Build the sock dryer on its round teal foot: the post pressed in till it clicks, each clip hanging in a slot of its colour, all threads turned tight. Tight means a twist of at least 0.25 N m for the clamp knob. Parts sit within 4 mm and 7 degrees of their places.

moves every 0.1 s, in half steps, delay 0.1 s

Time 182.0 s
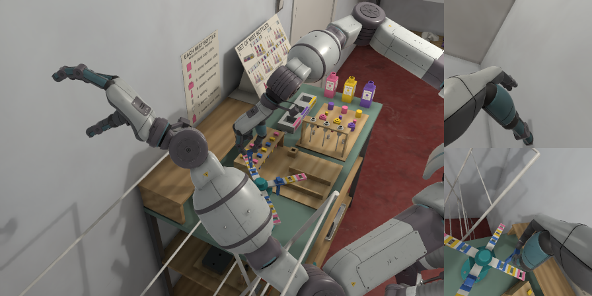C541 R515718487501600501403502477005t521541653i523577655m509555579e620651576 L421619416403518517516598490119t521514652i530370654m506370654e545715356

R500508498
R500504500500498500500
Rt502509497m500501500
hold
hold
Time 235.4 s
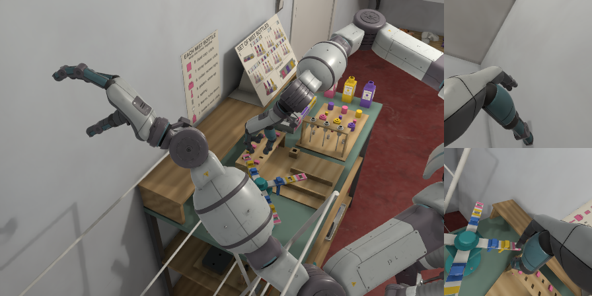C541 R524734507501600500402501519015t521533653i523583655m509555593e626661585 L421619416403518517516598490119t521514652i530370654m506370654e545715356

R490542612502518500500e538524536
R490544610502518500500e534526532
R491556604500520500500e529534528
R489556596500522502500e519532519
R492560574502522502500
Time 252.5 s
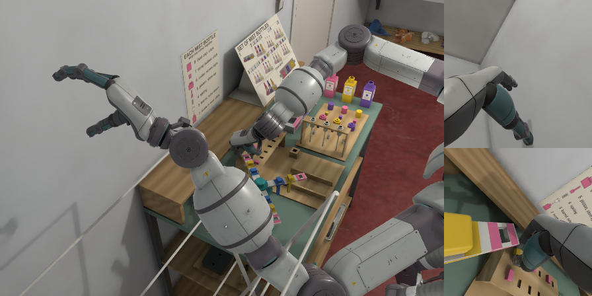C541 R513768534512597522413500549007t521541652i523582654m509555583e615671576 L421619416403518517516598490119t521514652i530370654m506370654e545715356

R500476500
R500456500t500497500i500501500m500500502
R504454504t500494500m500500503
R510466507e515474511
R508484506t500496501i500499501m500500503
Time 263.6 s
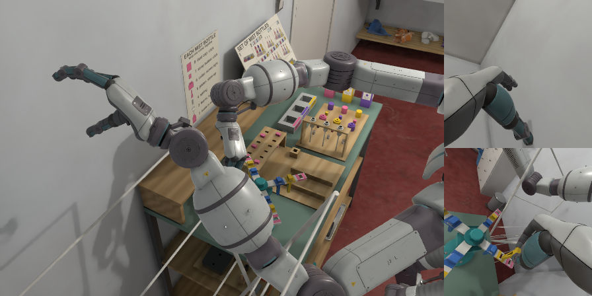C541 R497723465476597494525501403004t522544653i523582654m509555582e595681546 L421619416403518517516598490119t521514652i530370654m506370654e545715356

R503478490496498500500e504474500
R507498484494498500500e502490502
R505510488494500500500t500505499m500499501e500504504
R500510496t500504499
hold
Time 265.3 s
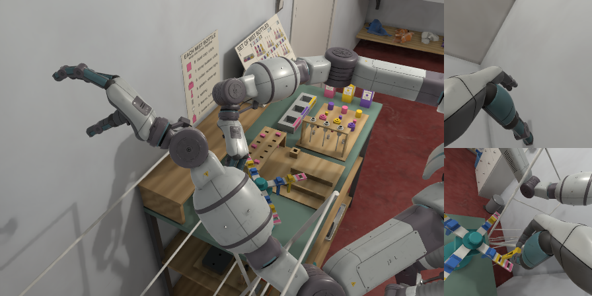C541 R498722464476597491526497403003t522544653i523582654m509554583e596678549 L421619416403518517516598490119t521514652i530370654m506370654e545715356

R498508500
R498508496
R498508498
R500508500
hold
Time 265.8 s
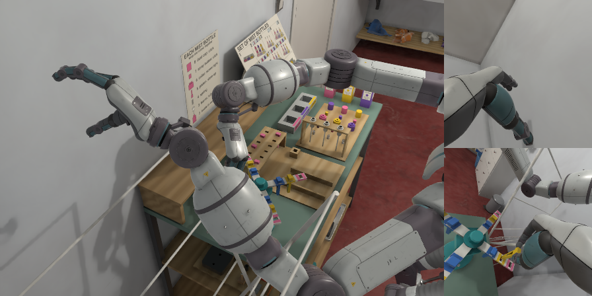C541 R498724464476597491526497403003t522544653i523582654m509554583e596680548 L421619416403518517516598490119t521514652i530370654m506370654e545715356

hold
R500500500
hold
R500504500
R500520502
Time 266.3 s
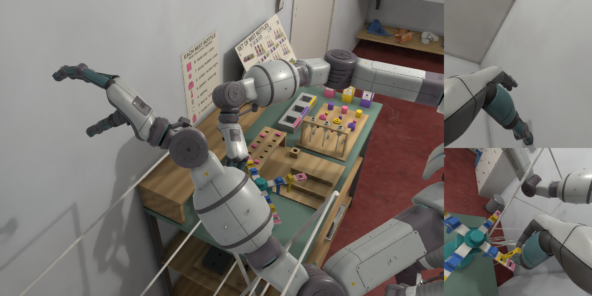C541 R498725464476597491526497403003t522544653i523582654m509554583e596680549 L421619416403518517516598490119t521514652i530370654m506370654e545715356

R498540504e500518502
R498554504e500524502
R498554504e500526502
R498544502e500524500
R498530502e500518500
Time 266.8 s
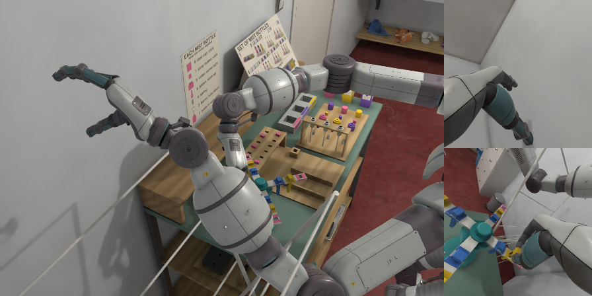C541 R498736465476597491526497403003t522544653i523582654m509554583e596685549 L421619416403518517516598490119t521514652i530370654m506370654e545715356

R500518502e500510500
R500512502
hold
hold
hold
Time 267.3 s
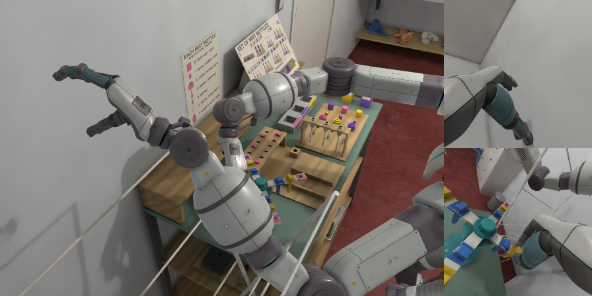C541 R497740466476597491526497403003t522544653i523582654m509554583e596688549 L421619416403518517516598490119t521514652i530370654m506370654e545715356

hold
hold
hold
R500502500
R500506500
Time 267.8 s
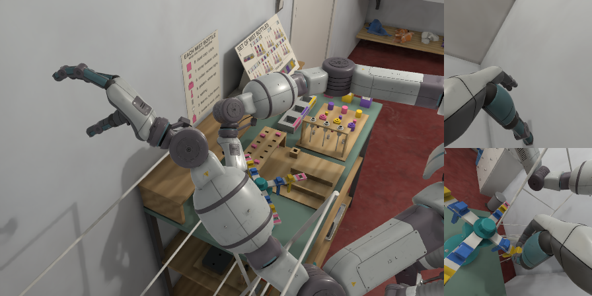C541 R497740466476597491526497403003t522544653i523582654m509554583e596688549 L421619416403518517516598490119t521514652i530370654m506370654e545715356

R500508500
R500506500
hold
hold
hold
Rt500502499i500499500
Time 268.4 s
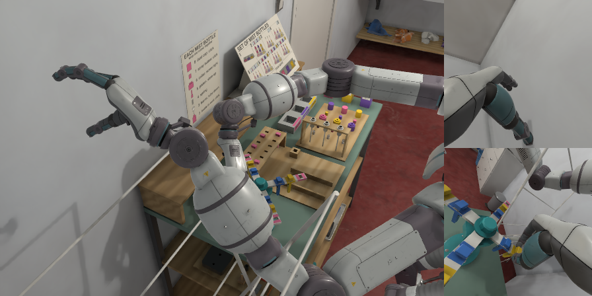C541 R497741466476597491526497403003t522544653i523582654m509554583e596689549 L421619416403518517516598490119t521514652i530370654m506370654e545715356

Rt501500500i500499500
Rt500499500i500501500
Rt500499500
Rt500499500i500501500
Rt500499500i500501500
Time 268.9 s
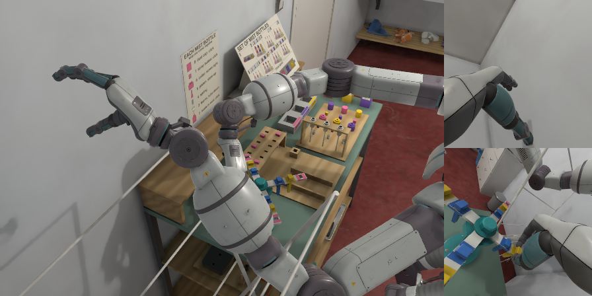C541 R497741466476597491526497403006t522543653i523584655m509554583e596689549 L421619416403518517516598490119t521514652i530370654m506370654e545715356

Rt500495500i500505500
Rt500490500i499506500m500500505
Rt500489500i499504500m500500507
Ri499501500m500500507
R500488500t500497500i500499500m499500505
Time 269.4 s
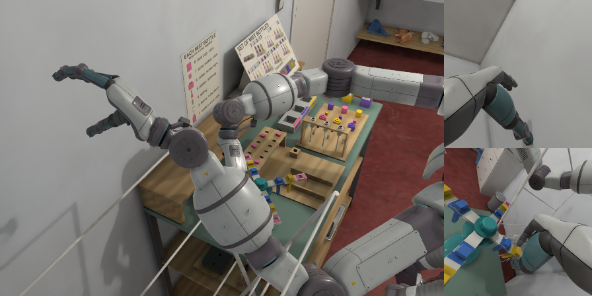C541 R497741466476597491526497403019t521532653i522589655m509554588e596689549 L421619416403518517516598490119t521514652i530370654m506370654e545715356

R500466500i500498500
R506454508498516500500t500502500i500497500m500500502e516470531
R517460527496546502500i500495500e540458578
R529470554494566502500i500495500e566452612
R540480578492570502500t500503500e582444618
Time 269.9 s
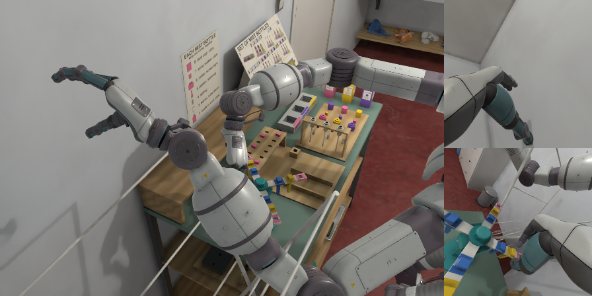C541 R499733469474596495504496400017t522533653i522585655m509554592e600683556 L421620416403518517516598490119t521514652i530370654m506370654e545715356

R549490595490566501500t499500500i500499500e590440613
R555502603490562499500t500501500i500497500e597438603
R557510605490556499500t500499500i500499500e600434589
R555514607492552498500e592436571
R555516607492548498500i500501500e587440557
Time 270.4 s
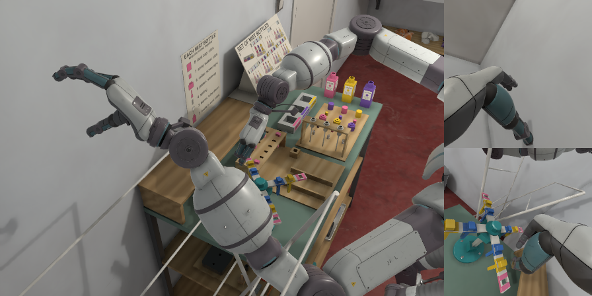C541 R513732496473596503449488415014t521533653i523582655m509554593e624666585 L421619416403518517516598490119t521514652i530370654m506370654e545715356

R555520607492548496500
R555524607494546496500
R551522605494546496500
R553528605494546496500
R551528605494546496500e578522546
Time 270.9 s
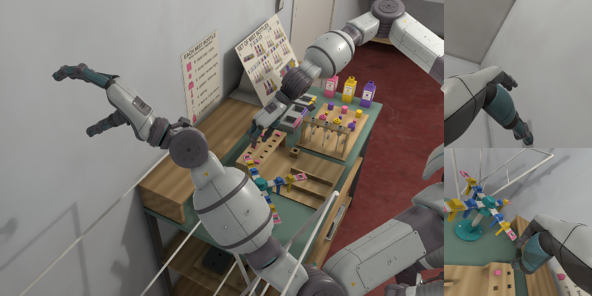C541 R527738525478597507417485446015t521533653i523583655m509554593e647656599 L421619416403518517516598490119t521514652i530370654m506370654e545715356

R551532605492546494500e576528542
R551534603492546494500e574532538
R551540603492548494500e566538531
R547536603492552494500e563532527
R547542599493556490500e553530521
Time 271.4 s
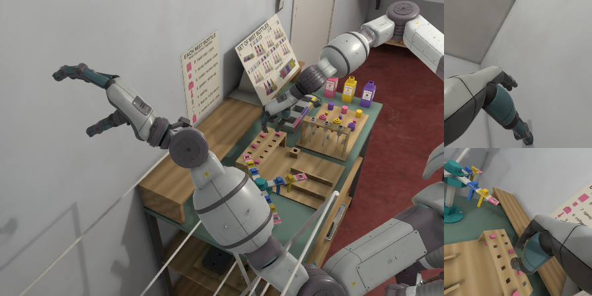C541 R541747553486599507402487487015t521533653i523583655m509554593e668664610 L421619416403518517516598490119t521514652i530370654m506370654e545715356

R543542592491560490500e537530514
R534542574491560490500e520526509
R523536553493552490500e500516502
R512528531494540492500e486508497
R503516514496528494500
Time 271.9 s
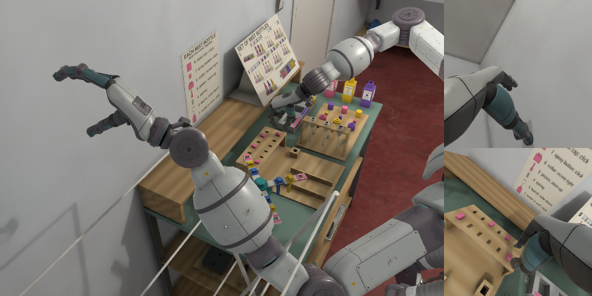C541 R552758574497600502408496538015t521533653i523583655m509554593e678672614 L421619416403518517516598490119t521514652i530370654m506370654e545715356

R502514504498518494500
R498502502500510498500
R500502502500506498500
hold
hold
